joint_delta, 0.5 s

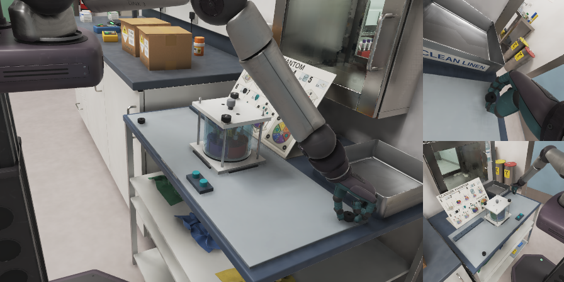R joints 40 89 14 53 55 -1 -77, 656 -348 804, 5 -2 -100, 91 -41 5, 22, tips 15 26 124, 24 63 126, 6 62 125, -10 40 66, -21 40 59. Torso joints 854. Base. Camera 48 -814 1317, 39 81 -44, 91 -41 6

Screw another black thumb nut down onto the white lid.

R500465486526496525501484t501512497i499495498m500496498r500500495l501501495 B500500500
